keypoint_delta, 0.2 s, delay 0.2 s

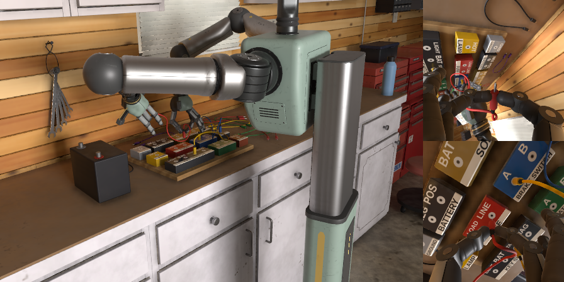R -124 535 1658, 6 100 -1, 99 -6 -11, 5, tips 0 -14 144, 23 78 145, 0 9 146, -23 78 145. L -271 424 1476, -1 67 74, -83 -42 36, 5, tips 0 13 128, 23 -78 145, 0 -9 130, -23 -78 145. Base. Camera 658, -1 33 94, 100 2 0

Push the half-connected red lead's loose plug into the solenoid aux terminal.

R501506499504499500494500501t500523488i500500500m500467479r500500500 L494502506508495505500491508t500492495i500500500m500512492r500500500 B500500500
